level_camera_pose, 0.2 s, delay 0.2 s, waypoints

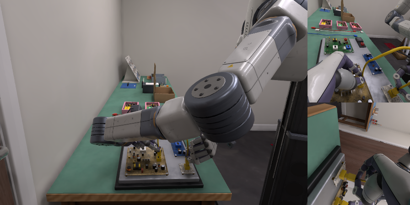R 112 359 557, -88 47 -3, 3 0 -100, 0, tips 18 35 107, 20 51 108, 7 44 66, -10 42 59, -22 41 53. L 18 354 608, 74 67 8, 7 5 -100, 0, tips 15 -39 125, 16 -55 126, 6 -44 67, -10 -42 59, -21 -41 54. Base. Camera 442, 1 30 95, 100 -3 0
R528590389412547497503500400000t500500500i500500500m500500500r500500500l500500500 L505588402574567508507505400000t500500500i500500500m500500500r500500500l500500500 B500500500

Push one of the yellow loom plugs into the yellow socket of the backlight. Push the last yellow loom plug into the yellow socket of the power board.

R528592390412547497503500400000t500506497i501496498 L505591402574567508507505400001t500490496i502512496l501500499 B500501500
